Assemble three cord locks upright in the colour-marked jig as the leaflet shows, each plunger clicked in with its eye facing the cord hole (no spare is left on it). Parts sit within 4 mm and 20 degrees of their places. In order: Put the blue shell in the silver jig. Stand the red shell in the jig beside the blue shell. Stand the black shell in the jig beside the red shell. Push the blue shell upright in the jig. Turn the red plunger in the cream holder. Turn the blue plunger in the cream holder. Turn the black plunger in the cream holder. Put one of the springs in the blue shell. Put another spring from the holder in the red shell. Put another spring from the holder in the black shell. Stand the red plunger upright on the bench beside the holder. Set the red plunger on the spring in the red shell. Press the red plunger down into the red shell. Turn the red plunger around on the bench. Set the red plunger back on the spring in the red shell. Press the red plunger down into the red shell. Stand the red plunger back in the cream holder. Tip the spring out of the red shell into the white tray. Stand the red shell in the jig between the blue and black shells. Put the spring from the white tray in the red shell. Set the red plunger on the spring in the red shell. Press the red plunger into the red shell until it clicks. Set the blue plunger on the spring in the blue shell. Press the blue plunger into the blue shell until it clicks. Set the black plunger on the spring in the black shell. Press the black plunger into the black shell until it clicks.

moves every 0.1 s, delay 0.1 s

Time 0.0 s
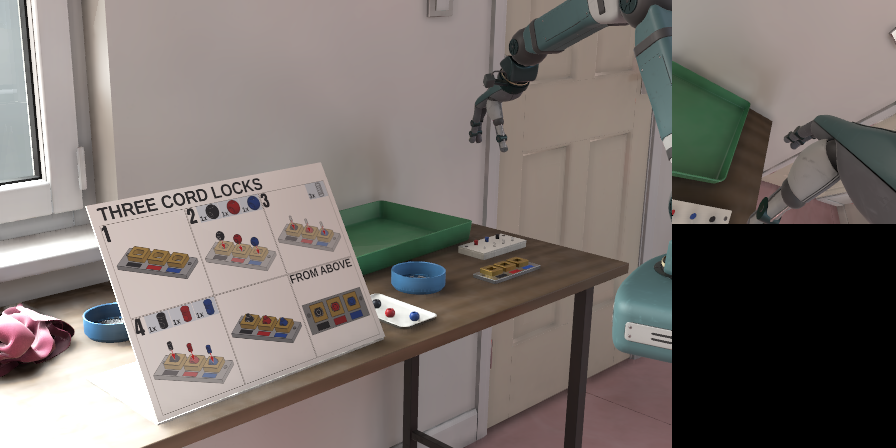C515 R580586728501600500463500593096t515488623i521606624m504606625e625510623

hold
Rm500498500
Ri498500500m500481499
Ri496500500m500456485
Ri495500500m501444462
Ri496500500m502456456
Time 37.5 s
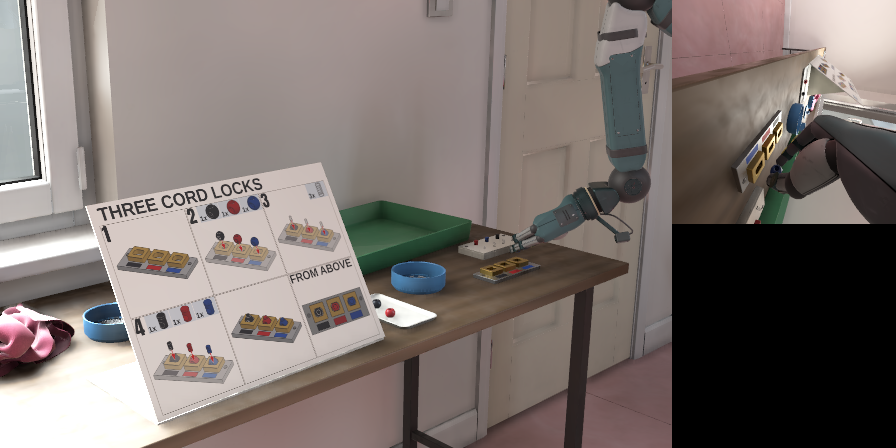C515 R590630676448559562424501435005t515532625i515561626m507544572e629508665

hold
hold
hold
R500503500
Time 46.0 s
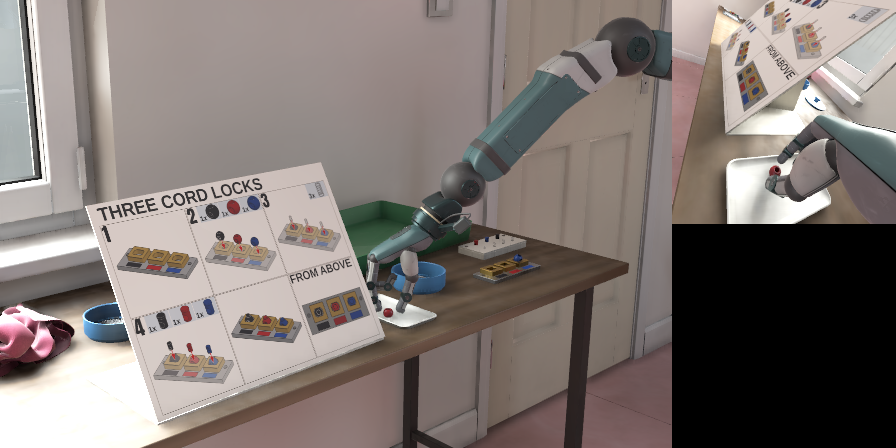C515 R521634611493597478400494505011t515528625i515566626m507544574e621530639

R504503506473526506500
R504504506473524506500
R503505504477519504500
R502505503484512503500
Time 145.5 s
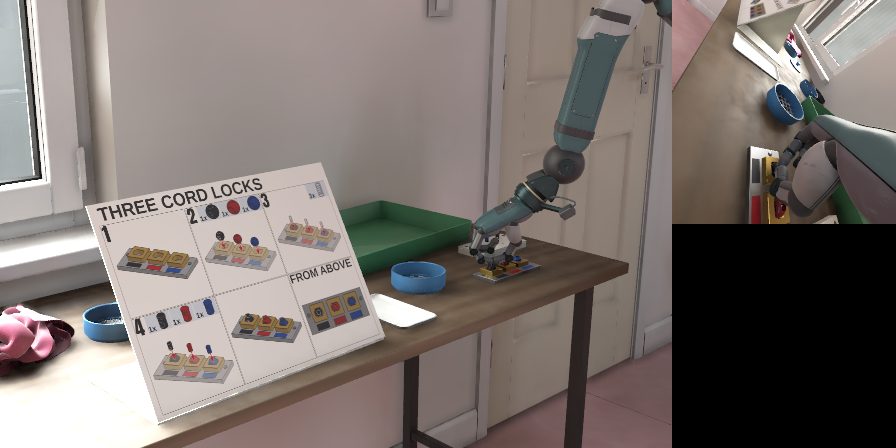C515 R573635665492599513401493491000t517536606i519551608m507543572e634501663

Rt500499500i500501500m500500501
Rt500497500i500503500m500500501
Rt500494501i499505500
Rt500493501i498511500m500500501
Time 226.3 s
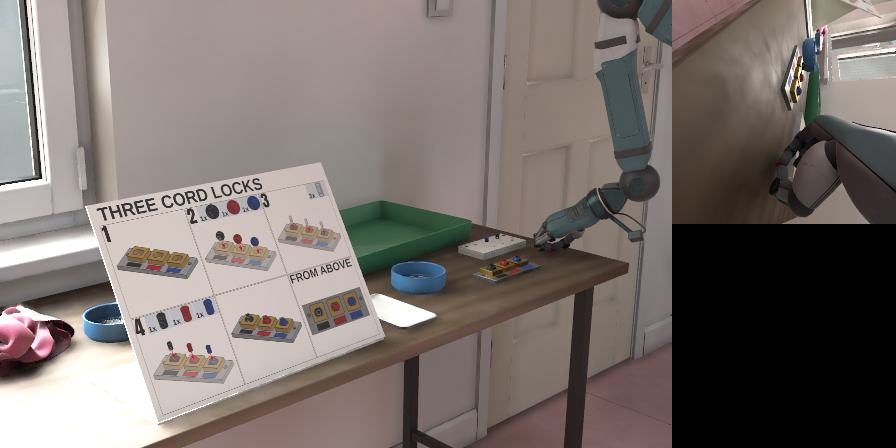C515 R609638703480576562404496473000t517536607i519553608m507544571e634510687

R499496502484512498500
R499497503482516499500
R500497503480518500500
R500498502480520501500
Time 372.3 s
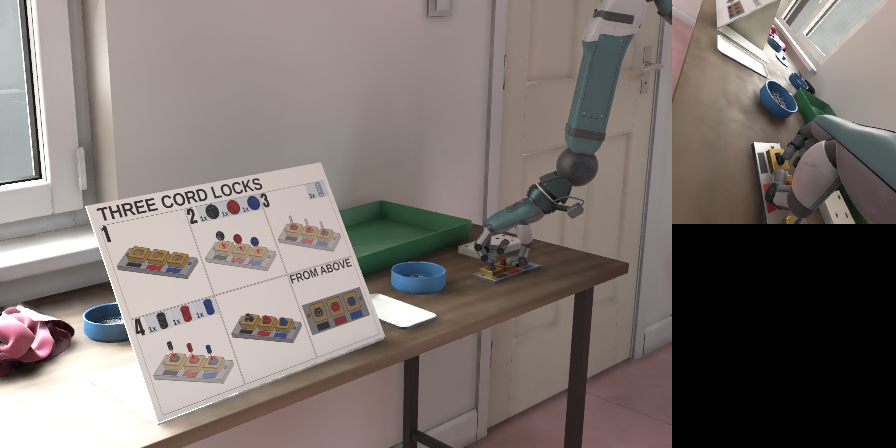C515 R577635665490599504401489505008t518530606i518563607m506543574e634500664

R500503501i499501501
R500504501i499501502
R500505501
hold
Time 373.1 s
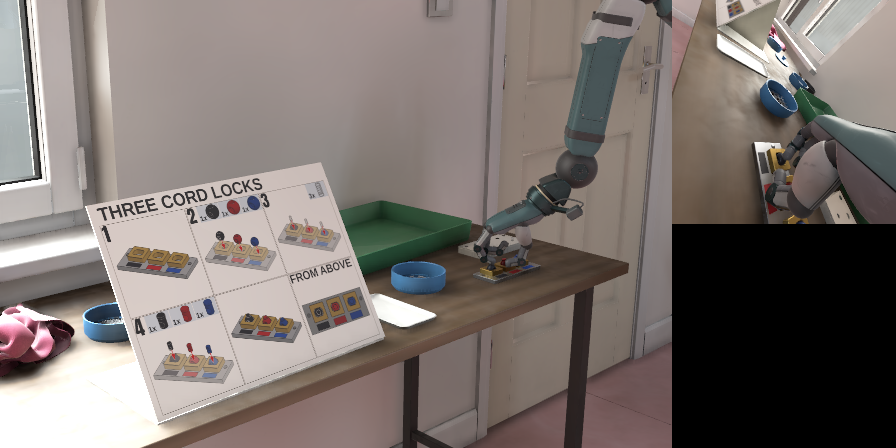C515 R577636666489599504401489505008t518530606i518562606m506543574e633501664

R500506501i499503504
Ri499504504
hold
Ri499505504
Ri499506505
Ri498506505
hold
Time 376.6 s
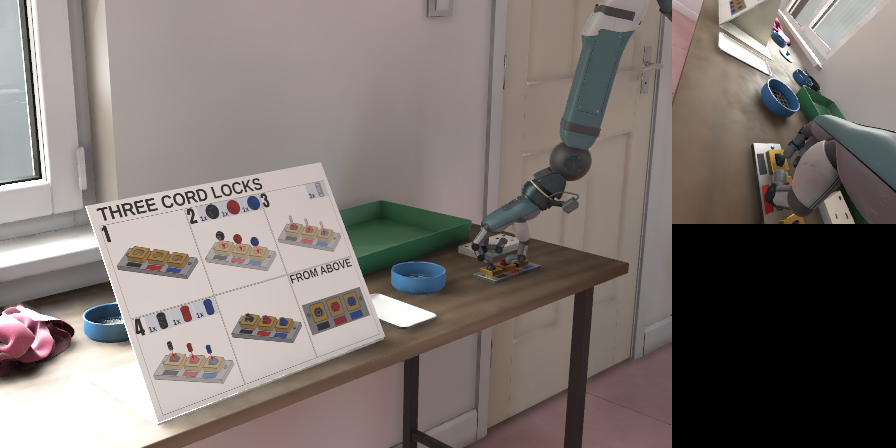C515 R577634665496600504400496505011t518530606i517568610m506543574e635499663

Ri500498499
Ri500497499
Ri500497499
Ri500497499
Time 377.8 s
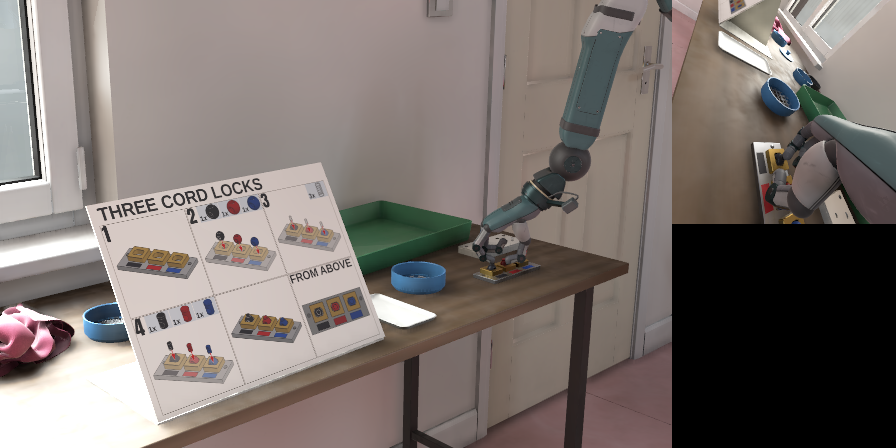C515 R577634666496600504400496505008t518530606i518564608m506543574e635499664

hold
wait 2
R501499500
hold
hold
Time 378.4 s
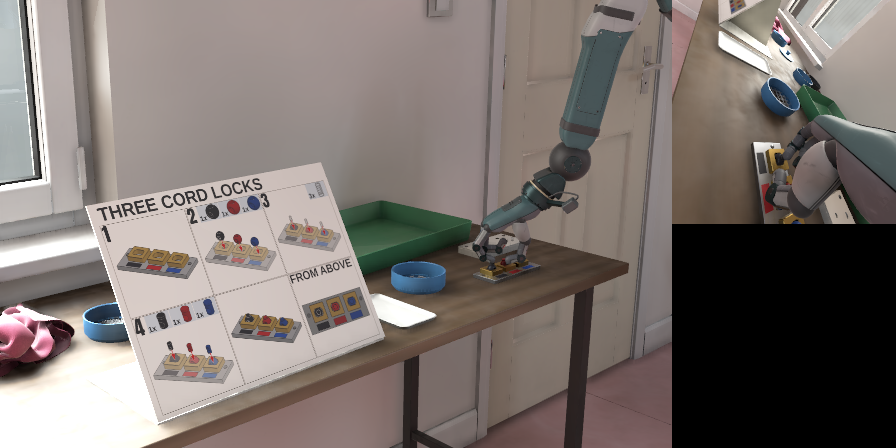C515 R578634666496600504400496505008t518530606i518564608m506543574e635499663

hold
R499499499
hold
R500498500
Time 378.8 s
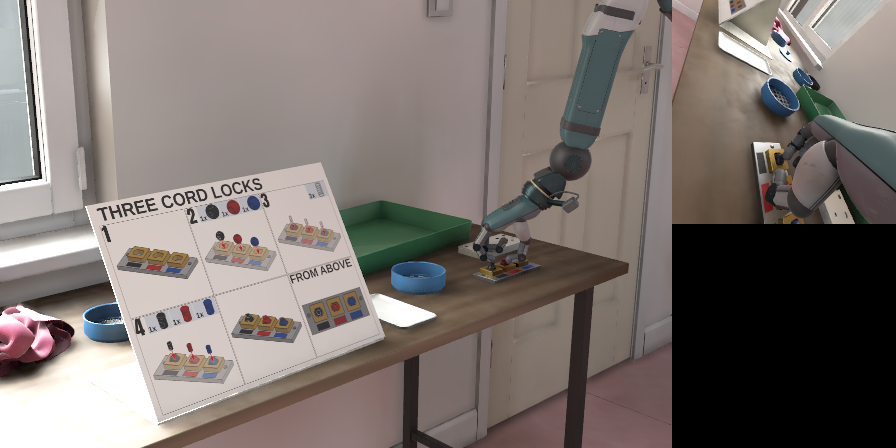C515 R577634665496600504400496505008t518530606i518564608m506543574e635499663

R500498500
R500498500
R500498500
R500498500
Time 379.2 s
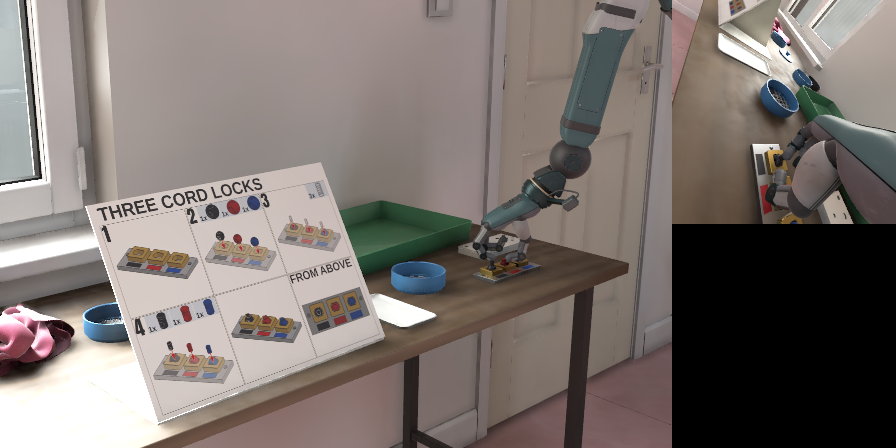C515 R577633665496600504400496505008t518530606i518564608m506543574e636498663

R500497500500500501500
hold
hold
hold
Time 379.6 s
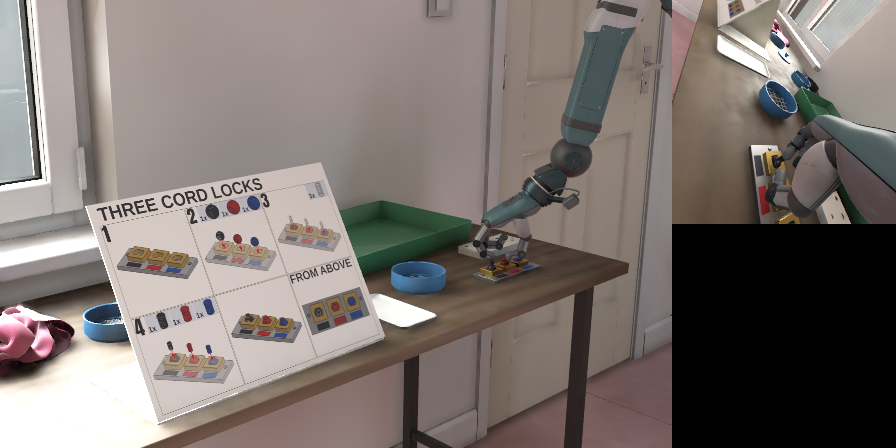C515 R577632665495600504400495505008t518530606i518564608m506543574e636497663

R497500500503497500500
R493499500506492500500
R490498499508489499500
R489499499509489499500
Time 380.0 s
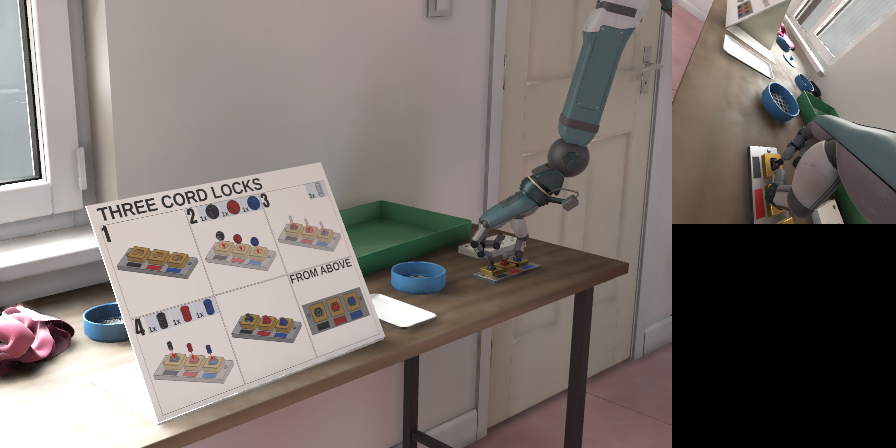C515 R576632665495599509400495497008t518530606i518564608m506543574e636498663

R492502500506492500500
R496506500504495500500
hold
hold
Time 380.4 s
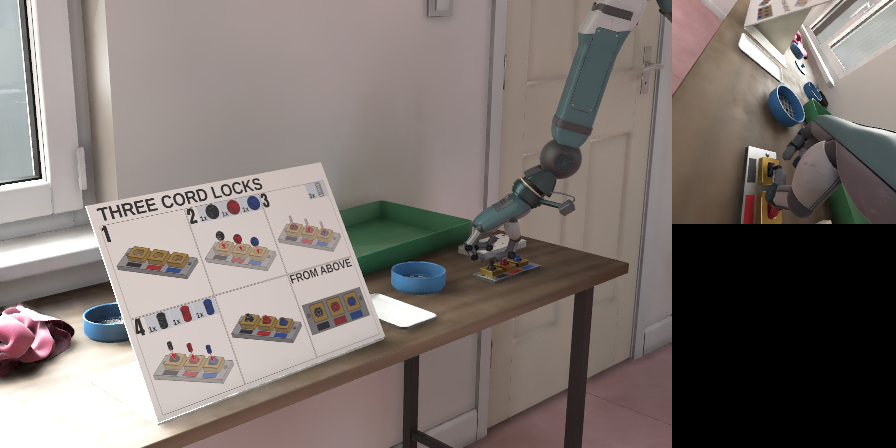C515 R573633666494598517401497486008t518530606i518564608m506543574e635499662

R500500500
hold
Rt500505500i501495500
hold
Ri501495500
Ri500495500
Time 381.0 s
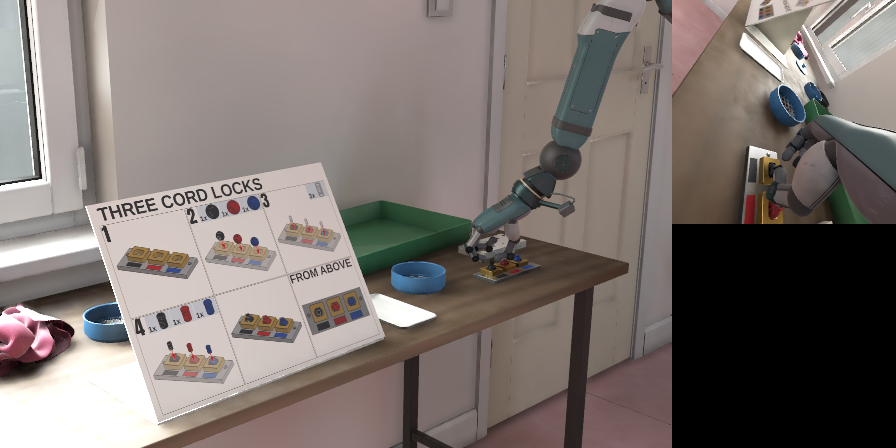C515 R573633666494598517401496486004t518533606i518561608m506543574e635500662

Ri500495500
Rt500501500i500495500
Rt500502500i501495500
Rt500503500i501496499
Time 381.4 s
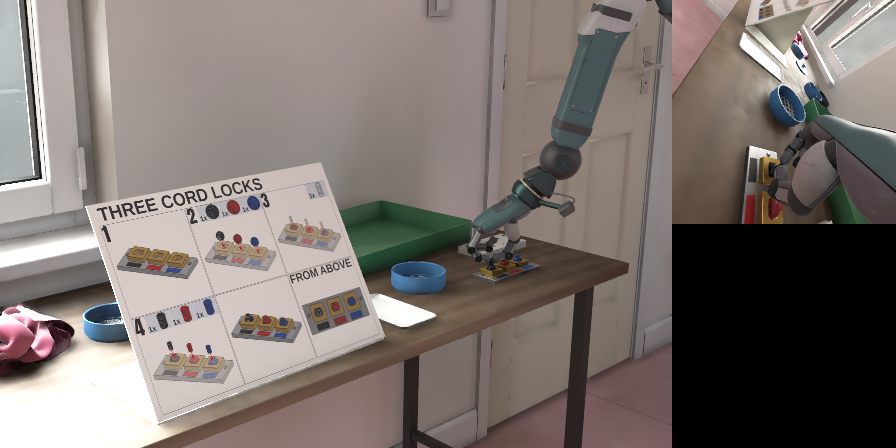C515 R573633666494598517401496486000t518536606i519555608m506543574e635500662

Rt500500499i500499499
Ri500499498m500500498
hold
Rt500502499i500498499m500500497
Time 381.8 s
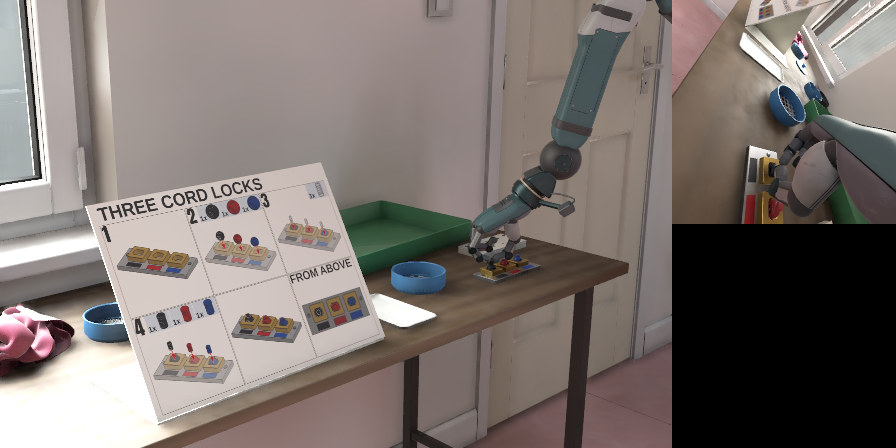C515 R573633666494598517401496486000t518535606i519554608m506543574e635500662

Ri500498500
hold
hold
hold
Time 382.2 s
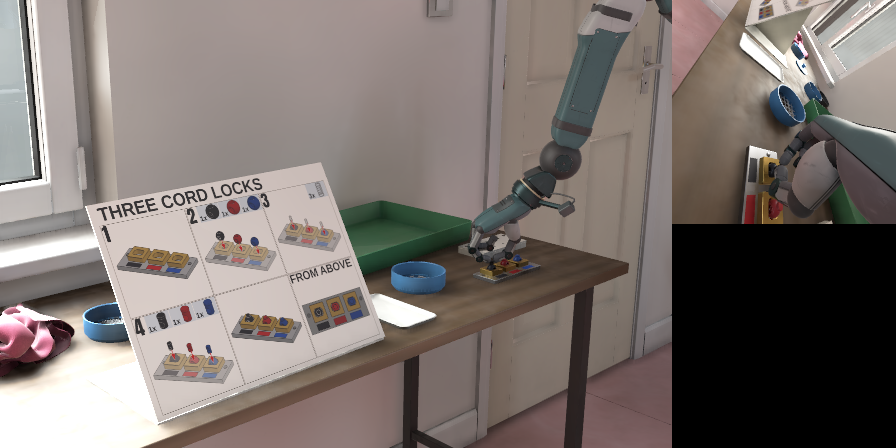C515 R573633666494598517401496486000t518535606i519554608m506543571e635500662

R501500501496506501500
R501500501491511503500
R501500502491512501500
R500500502492511499500
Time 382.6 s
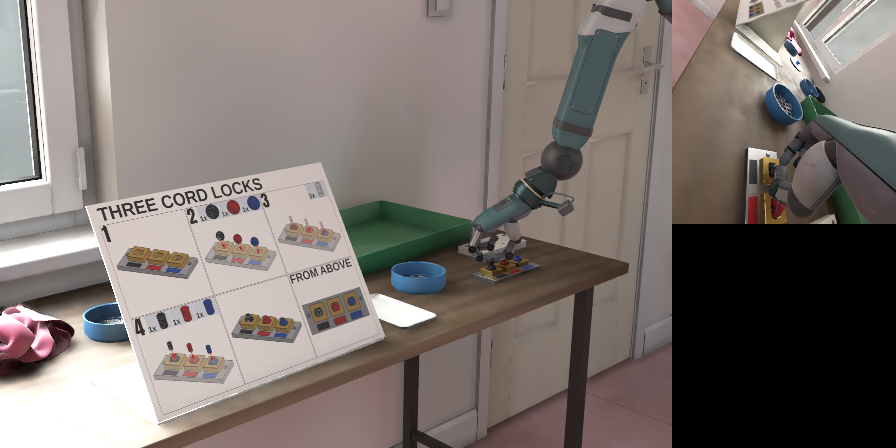C515 R573634666493599511400494494000t518535606i519554608m506543571e634500663

R499500502492511498500
R500500502493510498500
R500500501495506499500
hold
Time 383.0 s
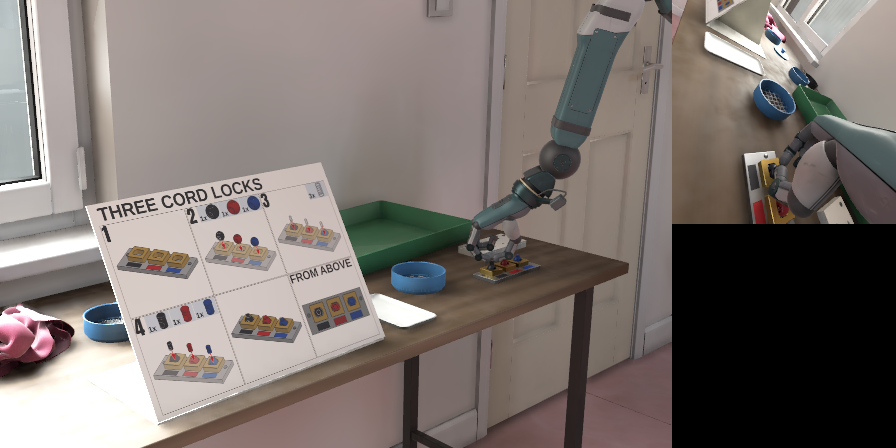C515 R573634666497600500401497510000t518535606i519554608m506543571e635500664

hold
hold
Rt500501500m500500499
Ri500499500
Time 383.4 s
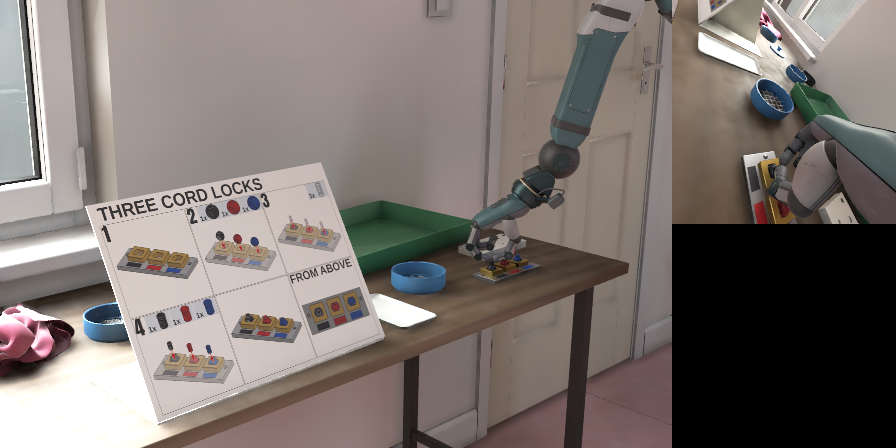C515 R573634666497600498401497512000t518535606i519554608m506543571e635500664

Rt500499500i500501500m500500501
Rt500497500i500503500m500500501
Rt500495500i499506500
Rt500495500i499510500m500500501
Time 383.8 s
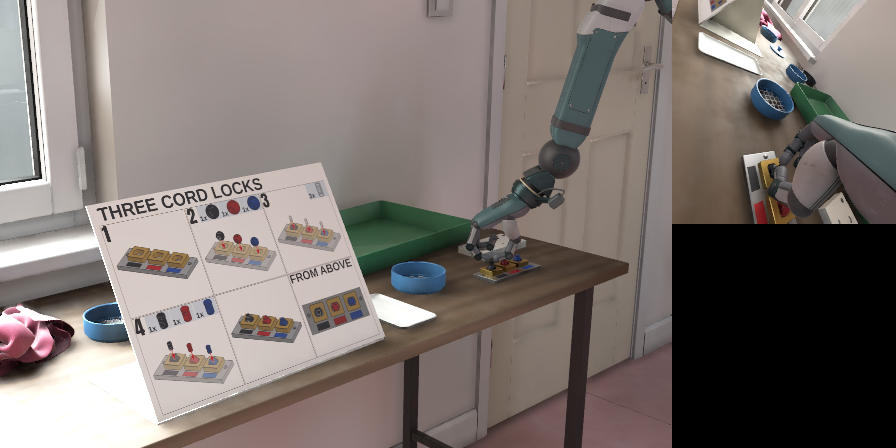C515 R573634666497600498401497512001t518534606i519555608m506543571e635500664

Rt500498500m500500502
Ri499505499
Rm500500502
hold
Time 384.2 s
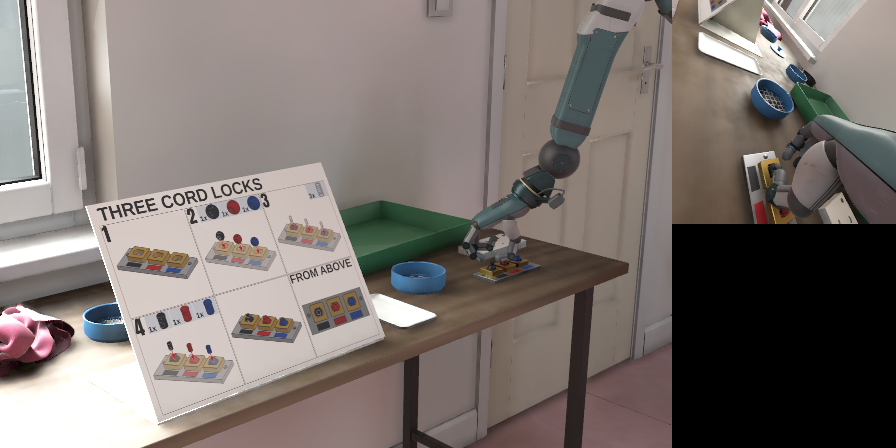C515 R573634666497600498401497512008t517531606i518564608m506543573e635500664

R500499500
R500497500
R501496500
R505497500502498501500
R510498499504496504500
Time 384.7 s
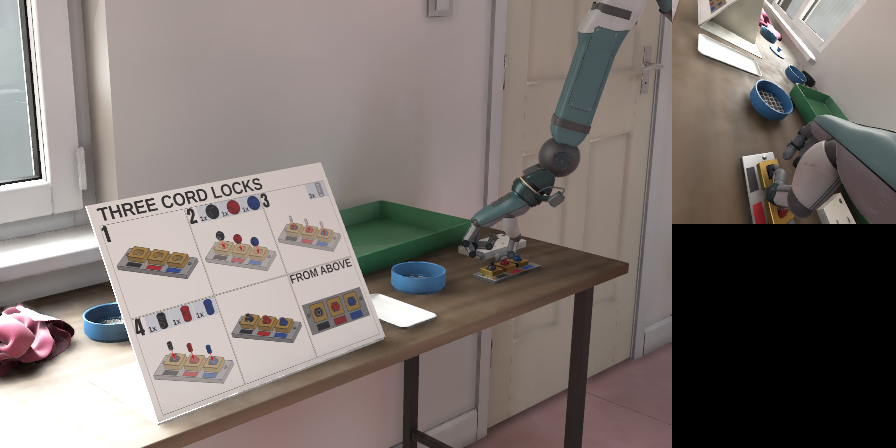C515 R573632666496600499401497512008t518531606i518564608m506543574e636498664

R511499498504496505500
R510500498504496504500
R506500499
R502500500501499501500
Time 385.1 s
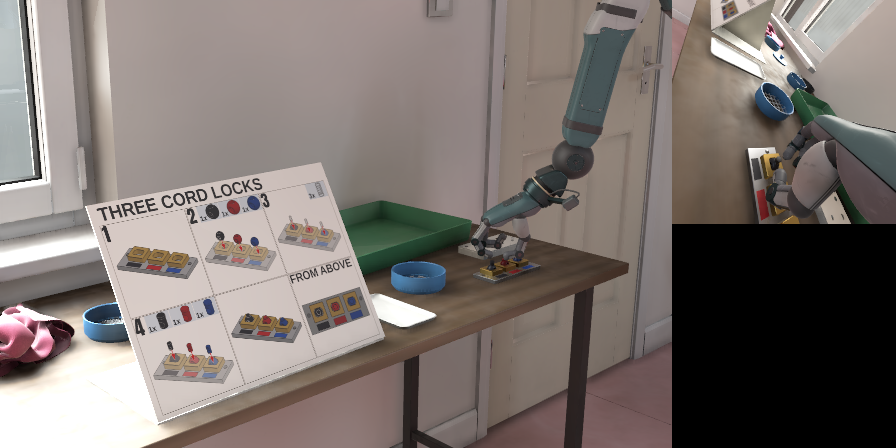C515 R577632666491599504401490505008t518531606i518564608m506543574e636498663

hold
hold
R500501498500500499500
R500501496499499497500
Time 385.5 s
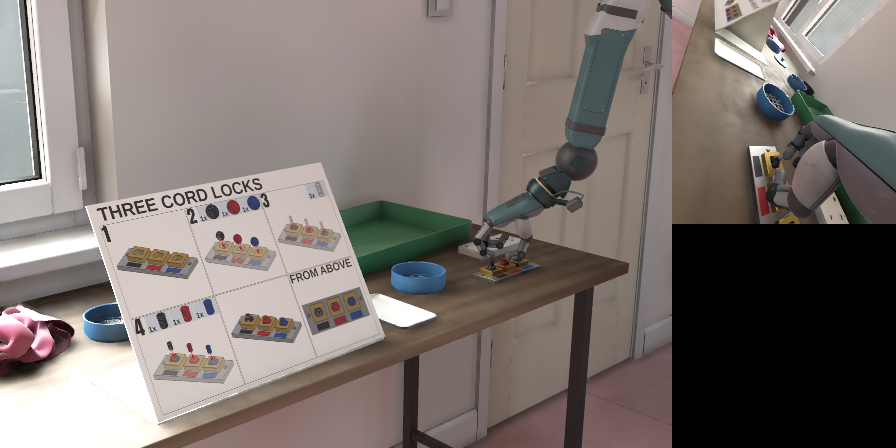C515 R577632666490599504401490505008t518531606i518564608m506543574e636498663

R500501497499500497500
R500501499500500498500
R500502501500500499500
R500502501500500499500
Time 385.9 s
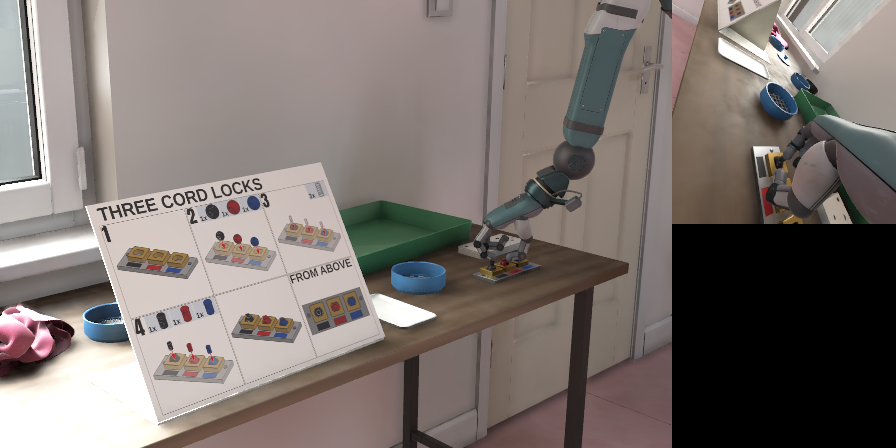C515 R577633664494600504400493505008t518531606i518564608m506543574e636498663

R500501501
R500501501
R500501502
R500501501
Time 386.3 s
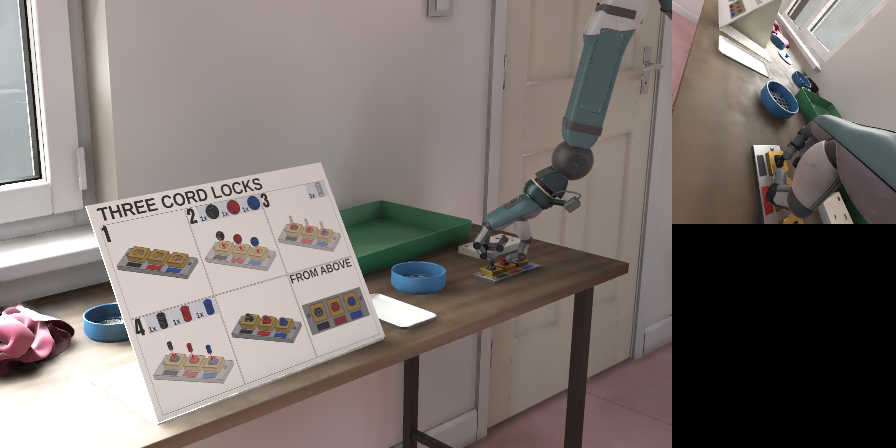C515 R577633665494600504400494505008t518531606i518564608m506543574e635498663

hold
hold
hold
hold
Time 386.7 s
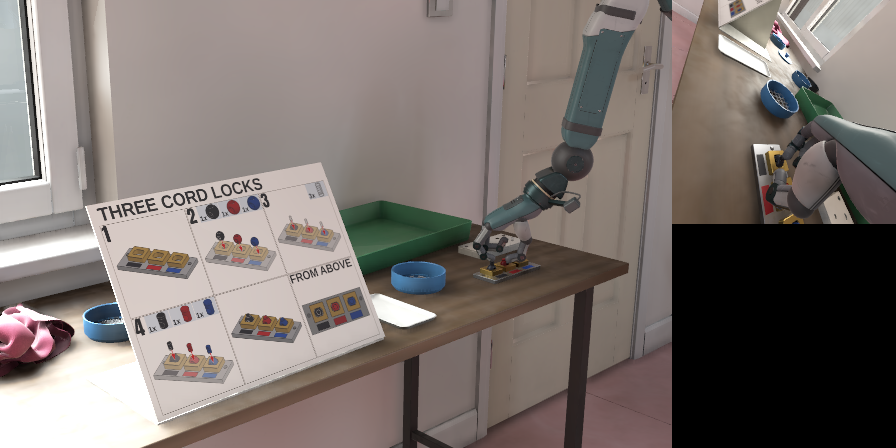C515 R577634665494600504400494505008t518531606i518564608m506543574e635499663

hold
hold
hold
hold
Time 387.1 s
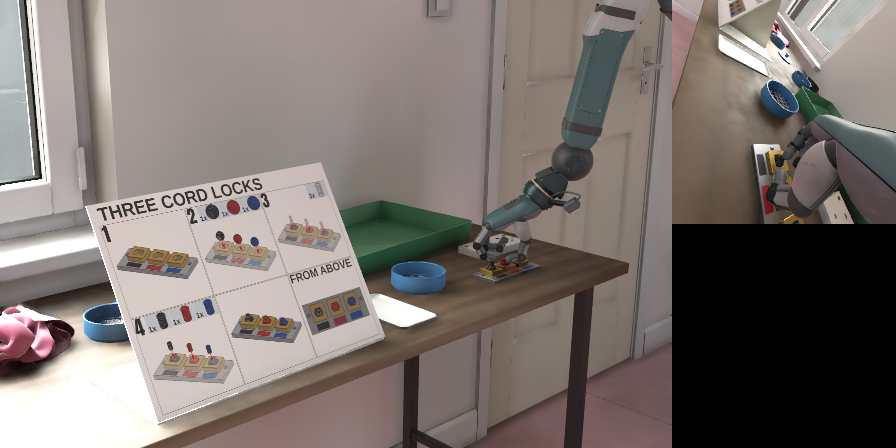C515 R577634665494600504400494505008t518531606i518564608m506543574e635499663

hold
hold
hold
hold
